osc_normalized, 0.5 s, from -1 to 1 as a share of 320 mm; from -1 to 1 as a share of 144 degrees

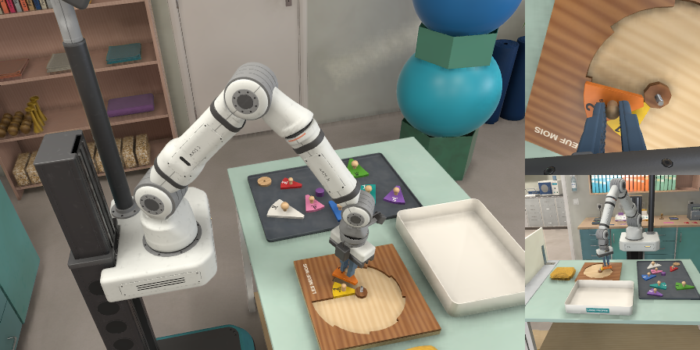R 510 -190 69, -4 7 -100, 48 -87 -8, 13. Base. Camera 200 -983 1005, 10 80 -59, 98 -18 -6

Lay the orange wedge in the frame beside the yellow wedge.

[0.001, -0.013, -0.048, 0.000, 0.000, 0.004, 0.94, 0.000, 0.000, 0.000]
